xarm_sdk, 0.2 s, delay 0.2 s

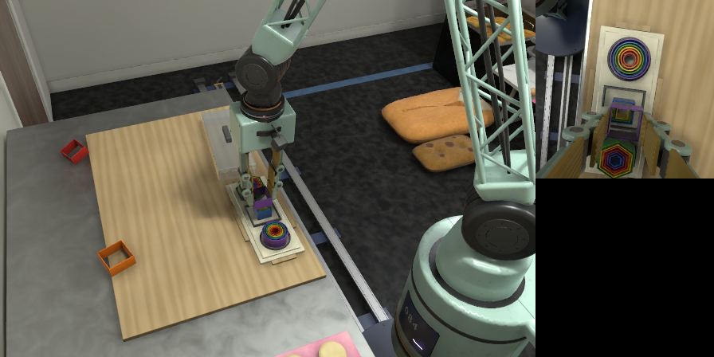R 395 -341 102, 1 -2 -100, 100 0 1, 43. Base. Camera 683 443 925, -27 -68 -68, -93 35 1
arm.set_servo_cartesian([395.0, -341.1, 101.6, 179.5, 1.0, 89.8])
arm.set_gripper_position(207)
base.move(0.0, 0.0, 0.0)

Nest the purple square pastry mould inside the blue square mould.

arm.set_servo_cartesian([391.5, -337.6, 97.7, 180.0, 0.4, 89.8])
arm.set_gripper_position(161)
base.move(-0.1, 0.1, 0.0)
